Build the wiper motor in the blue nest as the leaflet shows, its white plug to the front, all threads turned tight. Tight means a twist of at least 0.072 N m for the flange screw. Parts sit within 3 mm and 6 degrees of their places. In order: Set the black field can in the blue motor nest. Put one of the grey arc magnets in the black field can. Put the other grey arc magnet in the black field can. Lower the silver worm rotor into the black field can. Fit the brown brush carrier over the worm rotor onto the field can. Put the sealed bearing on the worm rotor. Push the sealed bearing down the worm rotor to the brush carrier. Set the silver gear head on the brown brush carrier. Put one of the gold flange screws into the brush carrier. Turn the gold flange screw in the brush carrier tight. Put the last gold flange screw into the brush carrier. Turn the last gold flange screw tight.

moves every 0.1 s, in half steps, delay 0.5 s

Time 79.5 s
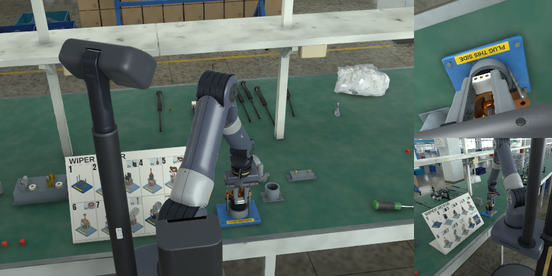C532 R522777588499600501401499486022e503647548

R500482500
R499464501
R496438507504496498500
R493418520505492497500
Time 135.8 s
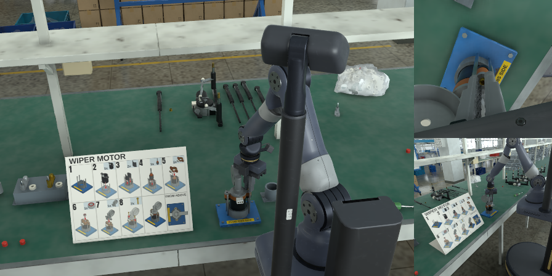C532 R531772599500600500568500427008e553644558

R501498499499610501500
R501498499499610501500
R500498500500612500500
R500498500500612500500
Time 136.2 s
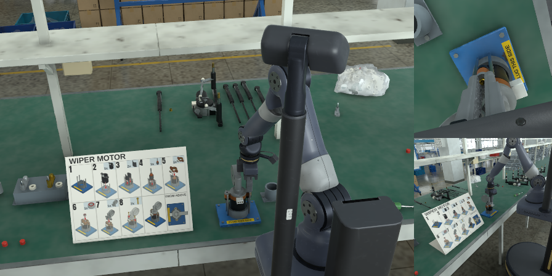C532 R531772599500600500491500400007e553644558

R501498499501610501500
R501500499501612501500
R501498499501614501500
R500498500500612503500
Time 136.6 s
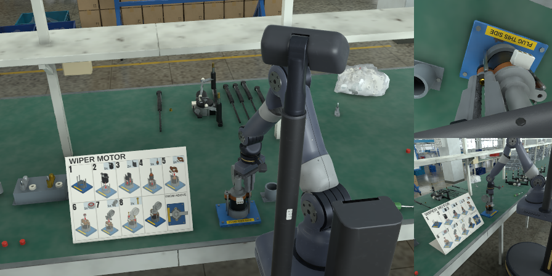C532 R531773598500600500420500440007e553644558

R500498500500612503500
R501498499500612500500
R501498499500612500500
R501498499501612501500
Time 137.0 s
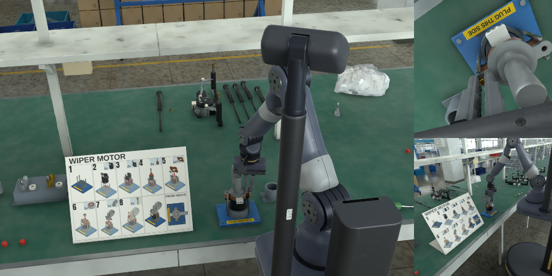C532 R531773598500600500402500519007e553644558

R501498499501612501500
R501498499499612501500
R501498499499612501500
R503498500500606500500
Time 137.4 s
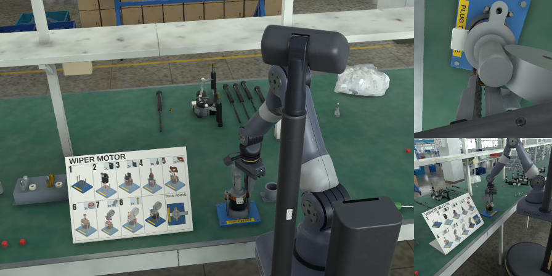C532 R531773598500600500449500586007e553644558

R501498499500566500500
hold
hold
R500498500500500500500
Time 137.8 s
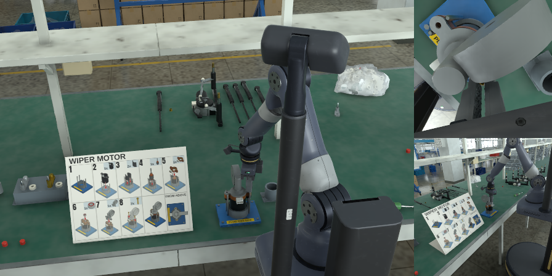C532 R531773598500600500529500596007e553644558

hold
hold
R501498499501454501510
R501498499501406501507
